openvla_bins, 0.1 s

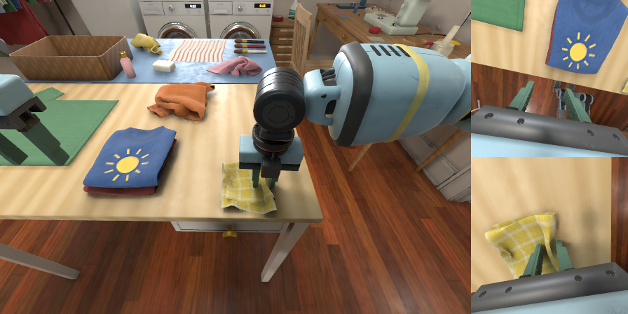R 64 56 427, 1 66 75, 100 4 -4, 25. L -314 -2 300, 0 67 74, 100 1 -1, 60. Base. Camera 1170, 0 -67 -74

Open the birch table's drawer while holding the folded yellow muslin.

128 128 128 128 128 128 48 128 128 128 128 128 128 138 128 128 128
